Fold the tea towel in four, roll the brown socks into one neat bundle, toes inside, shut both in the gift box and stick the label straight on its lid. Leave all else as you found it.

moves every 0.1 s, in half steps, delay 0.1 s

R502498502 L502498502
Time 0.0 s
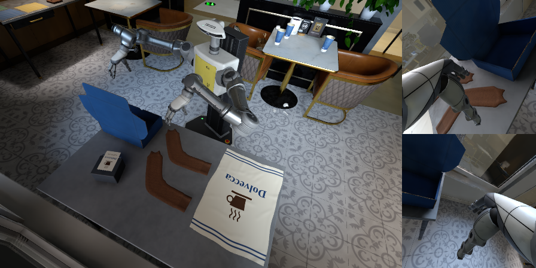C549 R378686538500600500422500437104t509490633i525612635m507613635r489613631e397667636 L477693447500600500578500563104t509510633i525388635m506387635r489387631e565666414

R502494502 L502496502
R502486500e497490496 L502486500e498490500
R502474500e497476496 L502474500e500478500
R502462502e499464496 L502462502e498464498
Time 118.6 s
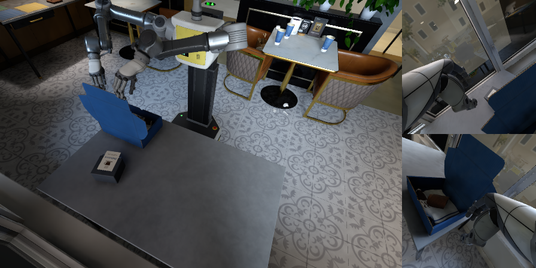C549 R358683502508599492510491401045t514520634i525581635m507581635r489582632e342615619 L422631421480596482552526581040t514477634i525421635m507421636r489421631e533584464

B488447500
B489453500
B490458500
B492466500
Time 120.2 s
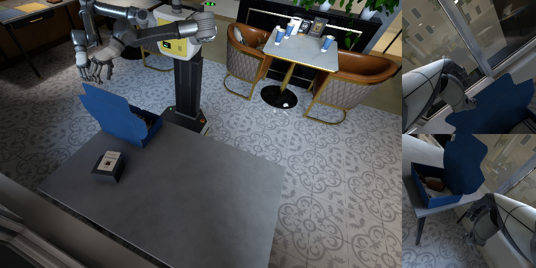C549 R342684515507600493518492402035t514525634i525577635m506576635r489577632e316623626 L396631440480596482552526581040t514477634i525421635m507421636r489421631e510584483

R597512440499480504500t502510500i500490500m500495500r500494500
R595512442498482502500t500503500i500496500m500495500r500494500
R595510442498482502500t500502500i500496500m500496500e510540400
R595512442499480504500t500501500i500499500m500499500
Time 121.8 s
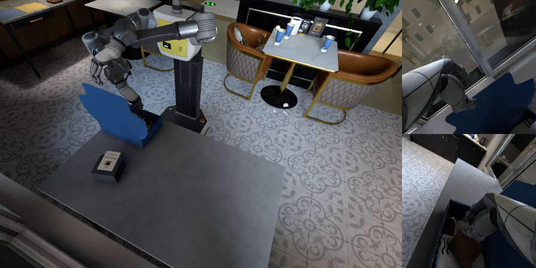C549 R422700465506599508578500438011t516537634i525564635m506565635r489566632e350645546 L397631440480596482552526581040t514477634i525421635m507421636r489421631e510584483

R538560483502490498500
R514572496
R502580502
R501578504e519544503
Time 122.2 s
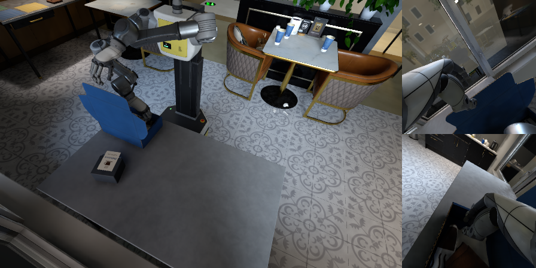C549 R429712462507599511582501443011t516537634i525564635m506565635r489566632e357652543 L397631440480596482552526581040t514477634i525421635m507421636r489421631e510584483

R503558510e511530505
R506538515
R509526519
R509522521
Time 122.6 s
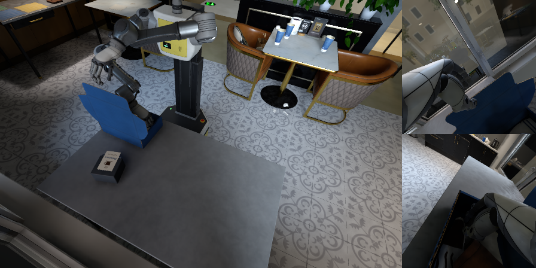C549 R430726464507599510582500443011t516537634i525564635m506565635r489566632e359660544 L397631440480596482552526581040t514477634i525421635m507421636r489421631e510584483

R507518523
R509510523
R504484512
R498454502t500498500i500502501m500502500r500502500
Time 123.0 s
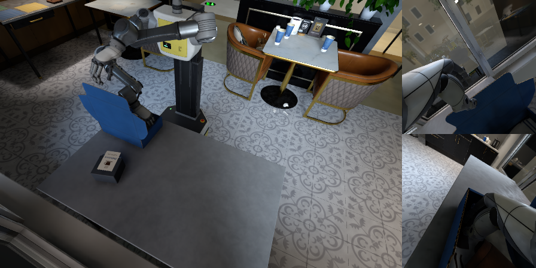C549 R432729468507599510582500443011t516537634i525564635m506565635r489566632e357661546 L397631440480596482552526581040t514477634i525421635m507421636r489421631e510584483

R496438499t499494500i500506501m500505500r500505500
R492434501t499492500i500509500m500508500r500508500
R480424503t498490500i500510500m500510500r500510500
R473414506t498490500i500510500m500511500r500510500e474448504
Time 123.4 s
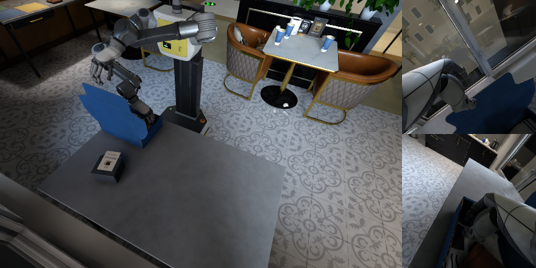C549 R430716467507599510582500443025t515530634i525572635m507572635r489572632e353654546 L397631440480596482552526581040t514477634i525421635m507421636r489421631e510584483

R467410509t499492500i500508500m500508500r500508500e473444506
R467414509e475448508
R479444507e486468504
R494478503e500490498
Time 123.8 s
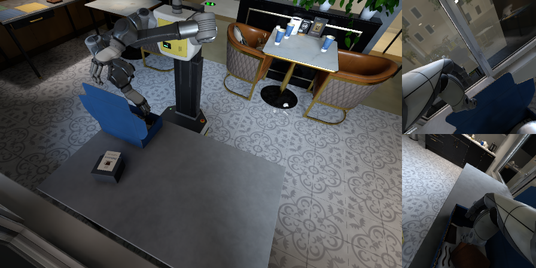C549 R423698468507599509582500443044t514521634i525581635m507581635r489582632e347643548 L397631440480596482552526581040t514477634i525421635m507421636r489421631e510584483

Re506506497
hold
hold
hold
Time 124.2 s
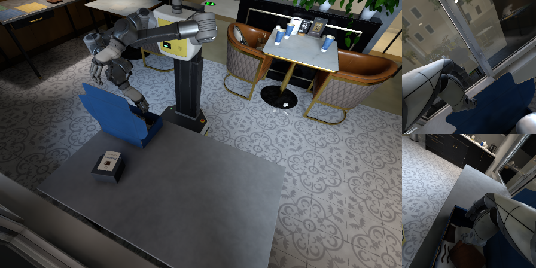C549 R423697468507599510582500443044t514521634i525581635m507581635r489582632e348643548 L397631440480596482552526581040t514477634i525421635m507421636r489421631e510583483

hold
R499498504
hold
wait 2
L501498504e497522490
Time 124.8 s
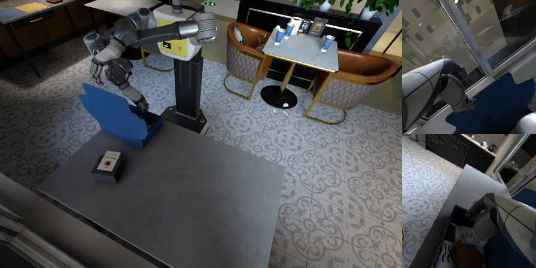C549 R423697469507599510582500443044t514521634i525581635m507581635r489582632e347643548 L397631440480596482552526581040t514477634i525421635m507421636r489421631e510583483

Le497554478
R500500502 Le498578470
Le492590469
R500498502 Le486592474
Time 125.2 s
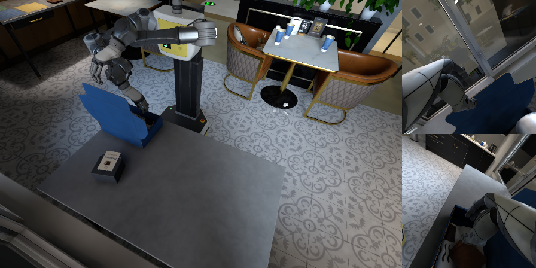C549 R423698469507599510582500443044t514521634i525581635m507581635r489582632e347643548 L396631440480596482552526581040t514477634i525421635m507421636r489421631e510597478

Le481594478
Le471596484
Le470592490
Le465594495
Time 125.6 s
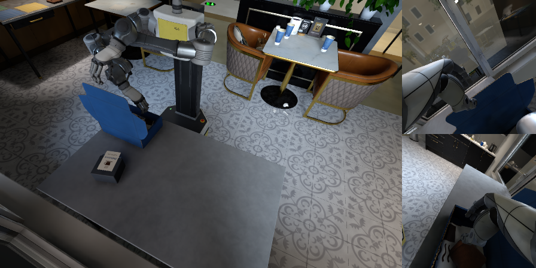C549 R423698469507599510582500443044t514521634i525581635m507581635r489582632e347644548 L397631440480596482552526581040t514477634i525421635m507421636r489421631e506616474

Le456590500
Le460570505
hold
hold
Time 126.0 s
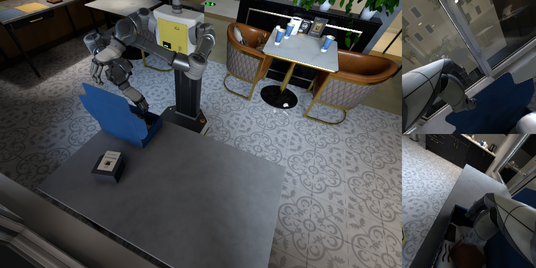C549 R423698469507599510582500443044t514521634i525581635m507581635r489582632e347643548 L397631440480596482552526581040t514477634i525421635m507421636r489421631e500630475

hold
hold
R464490517498516500500 L501530492
R428480534496532501500 L500560484
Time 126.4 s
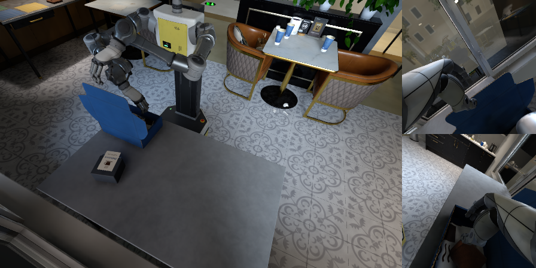C549 R423697469507599510582500442044t514521634i525581635m507581635r489582632e345643551 L397631440480596482552526581040t514477634i525421635m507421636r489421631e500631475

R411476543496538499500 L494566487
R413476544496538499500 L491556493500500500500
R415478542496538499500 L493550493
R417478540496540501500 L493544493t500499500m500503499r500502500
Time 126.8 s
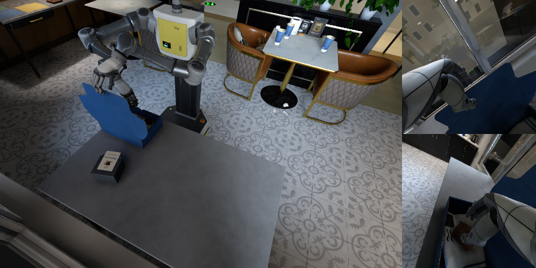C549 R406693476509599505565498424044t514521634i525581635m507581635r489582632e333641564 L395644437480596482552526581040t514477634i525421635m507421636r489421631e501638475

R416478538498538500500 L497528496t501495500i500503500m500506499r500505500
R414476536498538498500e462482574 Lr500505500
R409472529499536494500 Li500503500m500504500r500505500
R404470519502534488500 Lt500497500i500503500m500504500r500505500
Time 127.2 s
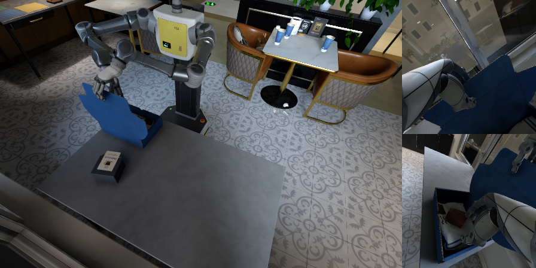C549 R385688485511599498537494407045t514521634i525581635m507581635r489582632e321638586 L394650436480596482552526581031t515473634i525424635m507427635r489426631e500642475

R398468510504534483500 Lt500497500i500503500m500504500r500505500
R394466507506534483500 Lt501497500i500503500m500504500r500505500
R394466505505532481500 Lt501496500i500503500m500504500r500505500
R396464504503532481500 Li500503500m500504500r500505500
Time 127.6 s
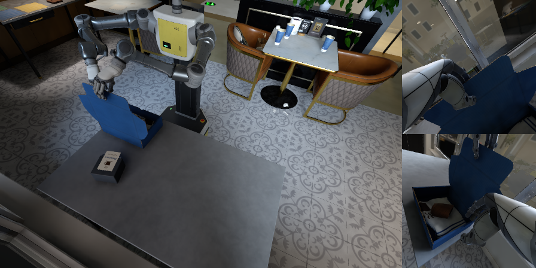C549 R363681487523597497512494401045t514521634i525581635m507581635r489582632e317633599 L394650436480596482552526581024t515470634i525427635m506432635r489432631e500642475

R396464504503534481500 Lt501497500i500503500m500504500r500505500
R396466504503534481500 L502498502t501497500i500503500m500504500r500505500
R403466501503532481500e496482517 Lt501496500i500503500m500504500r500505500
R418468491501532480500e498488502 Li500503500m500504500r500506500
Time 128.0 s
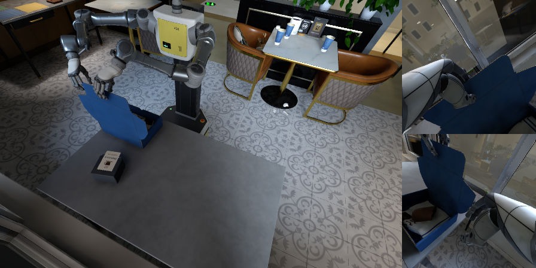C549 R343675487535594493489496401045t514521634i525581635m507581635r489582632e316629605 L394650436480596482552526581016t516466634i525431635m506436635r489438632e500642475

R455474470497528478500e501502480 Lt501497500i500503500m500504500r500505500
R495482448494526475500 Lt501497500i500504500m500505500
R521486432490524473500 Lt501497500m500505500
R532486427488524473500 Lt501497500i500504500
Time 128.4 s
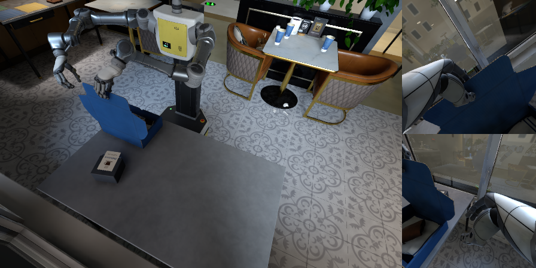C549 R332669481549586483468499405045t514521634i525581635m507581635r489582632e317629603 L394650436480596482552526581007t517462634i525435635m506442635r489444632e500642476

R536488426488524473500 Lt501497500i500504500
R535488431488522473500 Lt500501500i500504500m500501500
R524492456492514483500 Li500504500
R512494484495506495500 Li500504500m500500499
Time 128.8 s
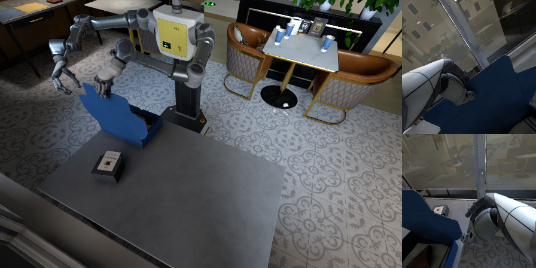C549 R339666463562571467452501412045t514521634i525581635m507581635r489582632e319636592 L394650436480596482552526581002t517461634i525440635m507444636r489444632e500642476

Li500504500
Lt501494498i499502499m500502499r500504500
Lt501487496i499504498m500504499
Lt502482494i498507496m500506498
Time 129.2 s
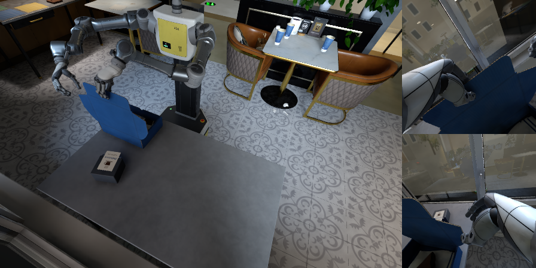C549 R340666462562571465451500413045t514521634i525581635m507581635r489582632e319636592 L394650436480596482552526581001t517461634i525443635m507445635r489446632e500642476

R506500499 Lt501484495r500503498
R508498499 Lt501485495r500504498
Lt501485495
Lt501485495r500503499
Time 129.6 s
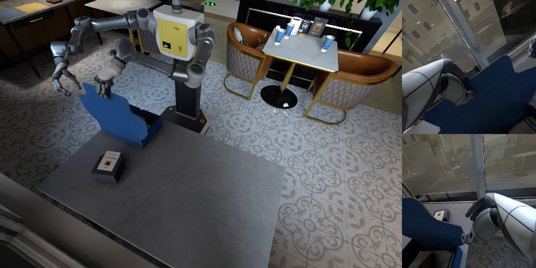C549 R340666462562570465451500413045t514521634i525581635m507581635r489582632e319636592 L394650436480596482552526581000t517459634i524443635m507445635r489447632e500642476

Lt501485495
Lt501486495m499506497
L507500505495500505500t501486495
L510502513484500512500t501486495
L515504520472500518500t500486495
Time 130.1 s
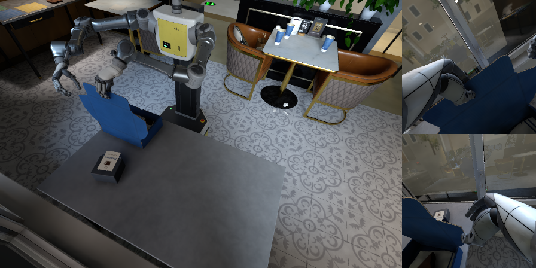C549 R340666462562570465451500413045t514521634i525581635m507581635r489582632e319636592 L395650437477594477551532580000t517459634i524443635m507445635r488447632e503645476

L515508524468500519500t500486495
L513512524471500520500t500486495r500504498
L513514520471500520500t500486495e528556512
L511518521471500520500t500486495e526556515
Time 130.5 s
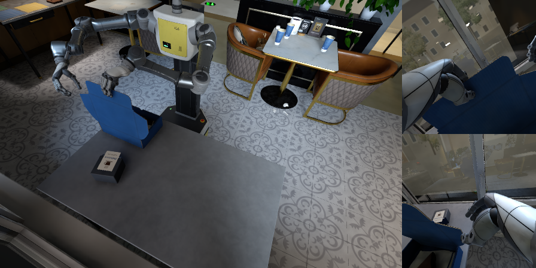C549 R340666462562571465451500413045t514521634i525581635m507581635r489582632e319636592 L396651440465584459546553571000t517458634i524442635m507445635r488447632e508653477

L511522519471500520500t500487495e523562519
L510526517471500520500t500487496e522570525
L508532513469500521500t499488496m499508496e518570528
R502500500 L508536511469500521500t501486495m499506497r501504498e516568530
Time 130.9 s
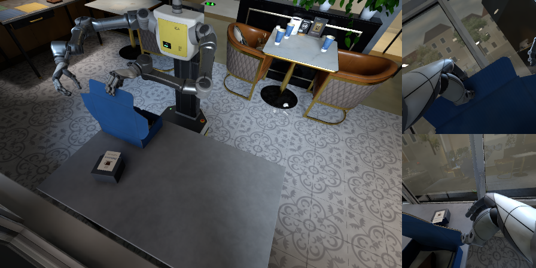C549 R341666462562571465451500413045t514521634i525581635m507581635r489582632e320636591 L398652444453565440535576554000t517457633i524440635m507444636r488446632e515668481

L505540507471500520500t501487495e515568534
L505542505471500520500t501488496e511566537
L503542504471500520500t500489496r500505498e509562535
L502544502471500520500t500490496r500506497e504554532
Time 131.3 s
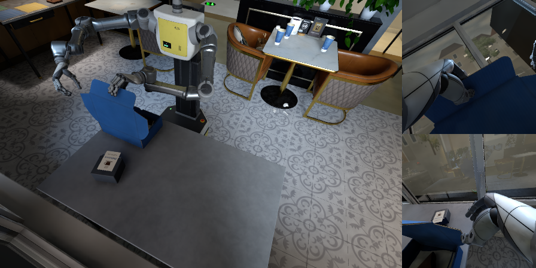C549 R341666462562571465451500413045t514521634i525581635m507581635r489582632e320637591 L399656447445542427523591535000t518453632i525438636m507441637r489442633e518680488

L500544498471500520500t500491497e502542528
L499544496472500520500t500491497e497532523
L499542496472500520500t500491496r500507497e492520515
L499540496470500518500t501489496
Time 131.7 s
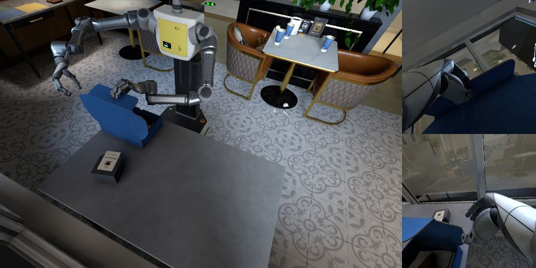C549 R340666462562571465451500413045t514521634i525581635m507581635r489582632e320637591 L399661446442519421510598516000t518455633i524440635m507440637r488441633e518685491

L499536496470500518500t501488495i499508497m499509496
L500528498480502515500t501493498i500504499m500505498r500504498
L500514500497502505500t500499500i499500500m500501500r500501500
L500502502508502497500t500499500i500499500m500500499r500501500
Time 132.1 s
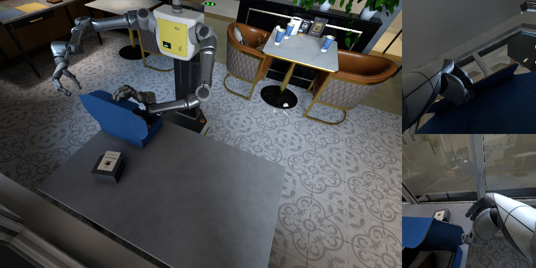C549 R340666462562571465451500413045t514521634i525581635m507581635r489582632e320636591 L399665446441498420499600498001t517457633i525440636m507439638r488439634e515687492

L502494502511500494500t500500499m500500499r500501500
L503492504513500492500i500500499r501501499
L503492504513500492500t500501499i500500499m500501499r501501499
L510486513515502492500t500503500i499499499m500500499r500499499
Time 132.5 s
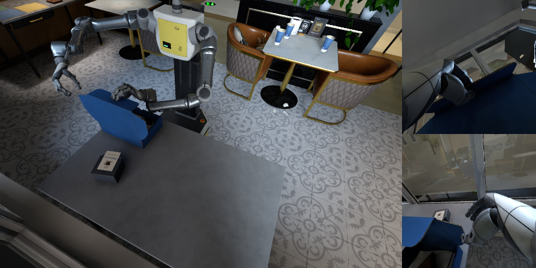C549 R340666462562571465451500413045t514521634i525581635m507581635r489582632e319636592 L399664446441508420505600506004t518457632i525437635m507437637r488437634e517687493

L522472529519500489500t499507501i500495500m499495499r500498498
L536462543522500487500t498511502i500491500m499492498r500490497
L543456547524500487500t498514501i500487500m499488498r501482499e531502502
L550460540524500487500t498514500i500487499m500489499r500487498e533490493
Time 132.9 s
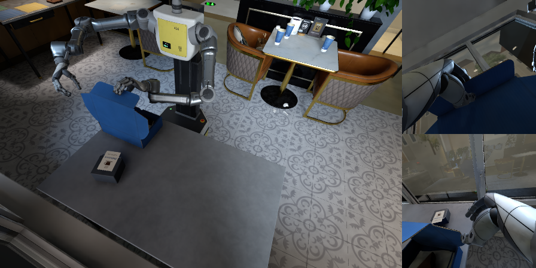C549 R340666462562570465451500413045t514521634i525581635m507581635r489582632e319636592 L405658454442526423514596522025t515468634i524427635m506428635r489426632e524689494

L562470522527502488500t498513500i500490500m500490500r500491499e545482492
L577482501531502490500t499507500i500496500m500495500r500497500e565476491
L589490486535504491500e583464488
L596494477535504491500e596452491
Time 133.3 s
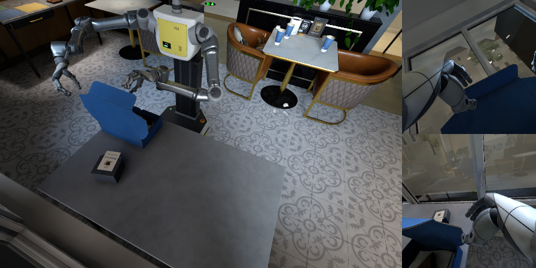C549 R340666462562570465451500413045t514521634i525581635m507581635r489582632e319636592 L420655455443548433523587543045t514480634i524418635m506419635r489418631e537684492

L599494474537504491500e604438494
L597494474537504491500e607428499
L597496474535504491500e608420507
L591498473535504493500e603416514
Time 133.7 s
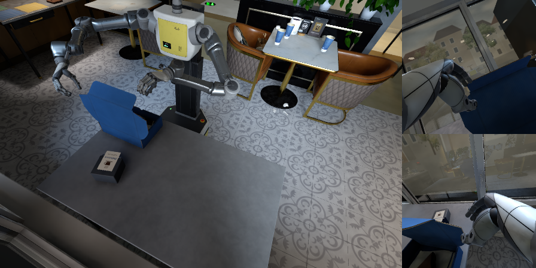C549 R341666462562571465451500413045t514521634i525581635m507581635r489582632e319636592 L441655450444567451530571563045t514480634i524418635m506419635r489418632e561669492

L580500467538504495500e589412516
L557504460538504497500
L529510449536504501500
L508512440537502505500
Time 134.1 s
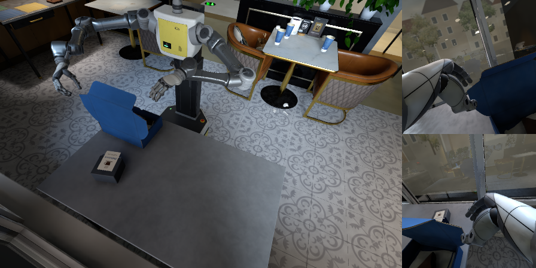C549 R341666462562571465451500413045t514521634i525581635m507581635r489582632e319636592 L453657442444579473534551579045t514480634i524418635m506419635r489418632e574653495

L497514434537502507500
L493516434536502509500
L491516435536502509500
L491518435536502509500
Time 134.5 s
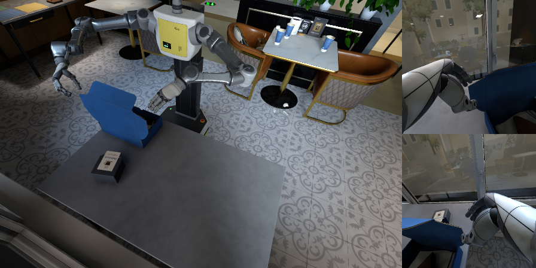C549 R341666462562571465451500413045t514521634i525581635m507581635r489582632e319636591 L452661429439579497533529590045t514480634i524418635m506419635r489418632e571646490

L493518434535500507500
L493520434535500507500
L491520435535502507500
L491516447529502506500
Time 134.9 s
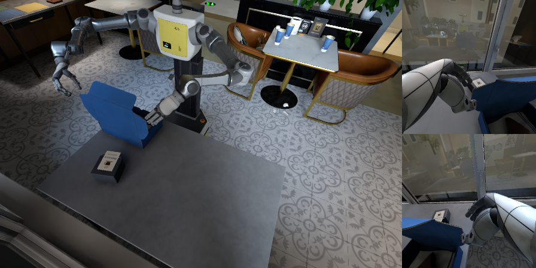C549 R341666462562571465451500413045t514521634i525581635m507581635r489582632e319636592 L450665415434573519534506594045t514480634i524418635m506419635r489418632e562640484

hold
L499500496502498500500
hold
hold
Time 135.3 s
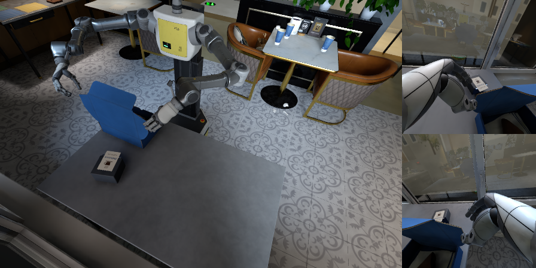C549 R341666462562571465451500413045t514521634i525581635m507581635r489582632e319636592 L449666412433571524534500594045t514480634i524418635m506419635r489418632e559640483

L500500502500500500500
R502502500 L496502503
R515514494 L485514508e487506496
R530530486 L472530514e479516493
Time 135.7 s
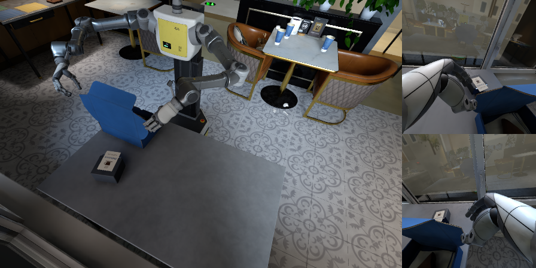C549 R342667461562571465451500413045t514521634i525581635m507581635r489582632e320637591 L448667412433571524534500594045t514480634i524418635m506419635r489418632e558641483

R538538483 L464538515e475526493
R538540481 L462542515
R538540481 L462538517
R536536483 L464536517
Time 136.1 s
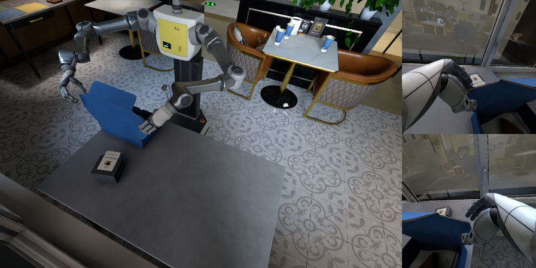C549 R348675457562571465451500413045t514521634i525581635m507581635r489582632e321642587 L441675414434571524534500594045t514480634i524418635m506419635r489418632e555645482

R523524491 L477522511
R510508499 L493508505
hold
Rt501503500i500499500m500499500r500498500 Lt500499500m500501500r500502500
